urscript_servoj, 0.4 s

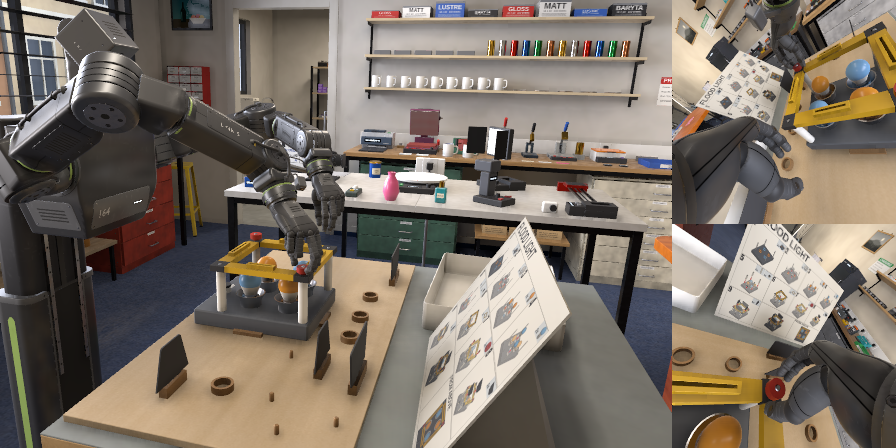R joints 123 18 -132 94 83 -68 107, 591 -121 164, 0 0 -100, 83 -55 0, 34, tips 13 16 105, 20 62 105, 5 63 105, -8 34 53, -18 32 48. L joints 110 47 -111 99 105 -45 -5, 558 137 171, 1 0 -100, -62 79 0, 34, tips 13 -16 104, 20 -63 105, 5 -63 105, -8 -34 55, -18 -33 50. Torso joints 735. Base. Camera 859 -964 476, -23 94 -26, 97 25 3
servoj([2.1526, 0.3098, -2.2983, 1.6386, 1.4523, -1.1837, 1.8659]) # right
rq_move(147) # right
set_thumb([0.013, 0.016, 0.105]) # right
set_index([0.020, 0.062, 0.105]) # right
set_middle([0.005, 0.063, 0.105]) # right
set_ring([-0.008, 0.034, 0.053]) # right
set_little([-0.018, 0.032, 0.048]) # right
servoj([1.9164, 0.8210, -1.9350, 1.7193, 1.8294, -0.7834, -0.0913]) # left
rq_move(146) # left
set_thumb([0.013, -0.016, 0.104]) # left
set_index([0.020, -0.063, 0.105]) # left
set_middle([0.005, -0.063, 0.105]) # left
set_ring([-0.008, -0.034, 0.055]) # left
set_little([-0.018, -0.033, 0.050]) # left
set_torso([0.735])
set_base([0.000, 0.000, 0.0000])

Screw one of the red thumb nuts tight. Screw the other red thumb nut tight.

servoj([2.1316, 0.3969, -2.2583, 1.7000, 1.3502, -1.1106, 1.7321]) # right
rq_move(150) # right
set_index([0.019, 0.062, 0.105]) # right
set_middle([0.005, 0.063, 0.106]) # right
set_ring([-0.008, 0.034, 0.055]) # right
set_little([-0.018, 0.033, 0.050]) # right
servoj([1.8766, 0.8207, -1.7853, 1.8978, 2.0519, -0.9255, -0.4778]) # left
rq_move(147) # left
set_thumb([0.014, -0.016, 0.104]) # left
set_middle([0.005, -0.062, 0.105]) # left
set_ring([-0.008, -0.034, 0.056]) # left
set_little([-0.017, -0.032, 0.050]) # left
set_base([0.000, 0.000, -0.0002])
